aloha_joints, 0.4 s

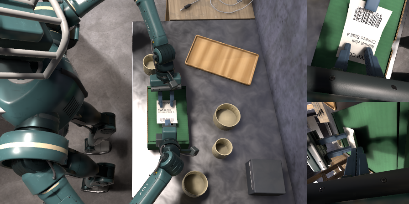R joints 50 48 -59 107 -75 54 -140, 434 -59 973, 2 83 -56, -1 -56 -83, 0. L joints 107 33 -122 108 -69 35 -27, 434 30 958, 5 -51 -86, -100 -6 -2, 30. Torso joints 420. Base. Camera 363 -421 1971, 2 41 -91, 100 -3 1
[1.868, 0.571, -2.134, 1.883, -1.200, 0.616, -0.465, 0.27, 0.875, 0.844, -1.026, 1.870, -1.313, 0.950, -2.435, 0.00, 0.420, 0.000, 0.000, 0.000]

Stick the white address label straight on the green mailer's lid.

[1.862, 0.565, -2.136, 1.876, -1.199, 0.619, -0.467, 0.27, 0.886, 0.863, -1.011, 1.883, -1.294, 0.966, -2.430, 0.15, 0.420, 0.000, 0.000, 0.000]
